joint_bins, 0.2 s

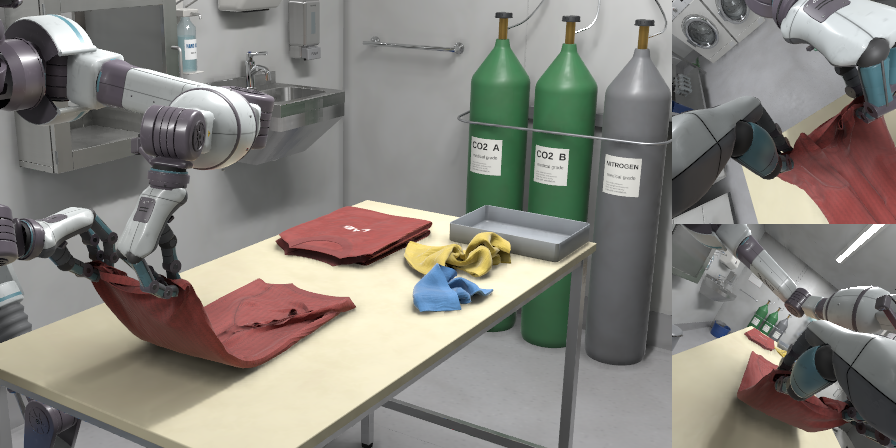R joints 54 58 -35 116 124 -58 -63, 552 -122 210, 0 57 -82, -2 82 57, 1, tips 21 45 154, 30 67 155, 6 66 154. L joints 105 13 -78 82 84 -86 -22, 716 -119 214, 0 41 -91, -1 91 41, 1, tips 21 -41 154, 30 -61 155, 6 -62 155. Torso joints 470. Base. Camera 1805 -1142 764, -56 77 -29, 81 59 0

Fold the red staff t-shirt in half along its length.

135 127 124 133 120 129 139 0 128 128 128 128 128 128 128 128 128 127 135 132 134 130 129 127 0 128 128 128 128 128 128 128 128 128 128 128 128 128
